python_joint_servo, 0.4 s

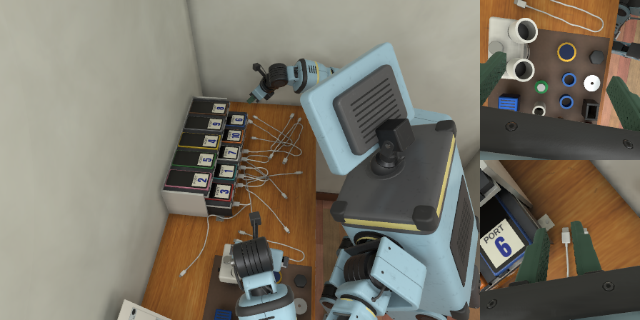R joints 115 46 -73 85 60 -76 44, 704 -325 145, 58 -6 -81, -11 -99 0, 25. L joints 148 87 -77 125 128 -99 -26, 336 336 278, 11 -40 -91, -97 -25 0, 110. Torso joints 340. Base. Camera 181 655 1125, 33 -53 -78, -88 -47 -5
right.servo_j([2.008, 0.805, -1.265, 1.481, 1.045, -1.329, 0.774])
right.gripper.move(0.025)
left.servo_j([2.585, 1.516, -1.336, 2.180, 2.242, -1.732, -0.450])
left.gripper.move(0.110)
torso.move(0.340)
base.move(0.000, 0.000, 0.000)

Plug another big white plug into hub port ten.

right.servo_j([1.868, 0.777, -1.306, 1.479, 0.877, -1.237, 0.964])
left.servo_j([2.588, 1.514, -1.333, 2.178, 2.245, -1.735, -0.447])
torso.move(0.339)
